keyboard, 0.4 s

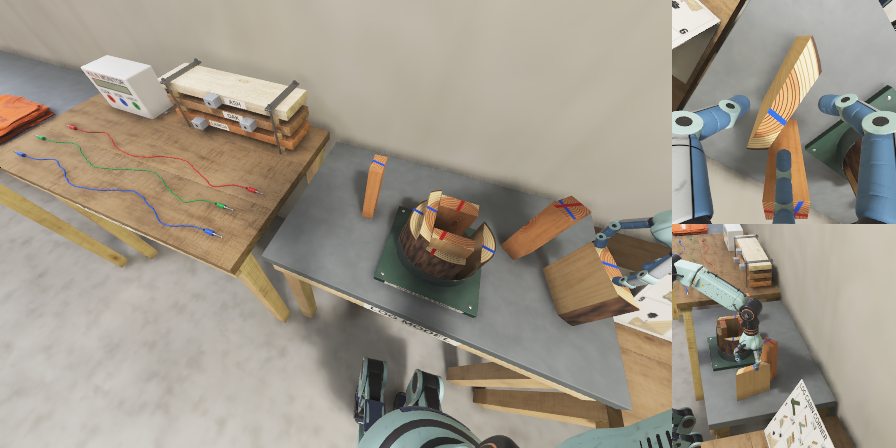R 571 431 196, -1 100 0, -98 0 18, 76, tips 0 -46 147, 40 23 146, -40 23 147. Base. Camera 1417, 0 83 56, 100 0 0

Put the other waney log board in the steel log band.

> d1 f3 x1
